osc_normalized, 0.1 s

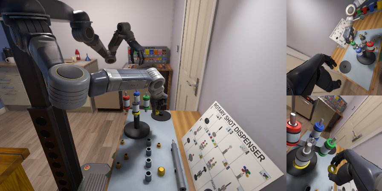R 526 -90 185, 1 -1 -100, 28 96 0, 24, tips 16 26 124, 24 65 125, 5 66 125, -10 41 58, -21 40 52. L 411 202 373, 0 0 -100, -83 57 0, 44, tips 15 -17 124, 24 -76 125, 6 -76 125, -10 -40 66, -22 -39 59. Base. Camera 485 -734 565, -3 91 -42, 100 4 0

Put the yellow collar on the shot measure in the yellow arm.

[-0.071, -0.013, 0.134, 0.000, 0.003, -0.088, 0.81, 0.000, 0.000, 0.000, 0.000, 0.000, 0.000, 0.000, 0.000, 0.000, 0.000, 0.000, 0.000, 0.000, 0.000, 0.000, 0.000, 0.000, 0.000, 0.000, 0.000, 0.000, 0.09, 0.000, 0.000, 0.000, 0.000, 0.000, 0.000, 0.000, 0.000, 0.000, 0.000, 0.000, 0.000, 0.000, 0.000, 0.000, 0.000, 0.000, 0.000]
